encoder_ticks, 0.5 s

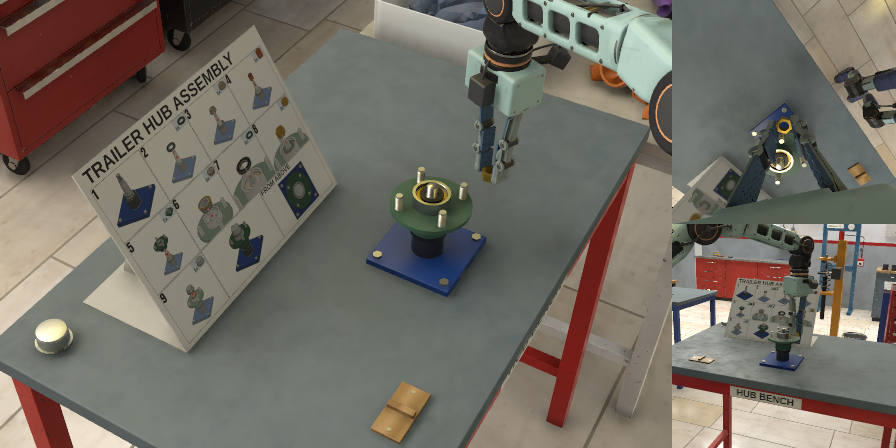R joints 51 45 21 60 -15 77 -98, 505 -403 163, 0 -1 -100, -91 41 -1, 23. Torso joints 334. Base. Camera 121 668 1076, 38 -63 -68, -85 -52 0
2624,2561,2281,2734,1877,2919,928,23,334,0,0,2048

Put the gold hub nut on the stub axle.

2571,2581,2329,2670,1842,2973,764,0,334,0,0,2048
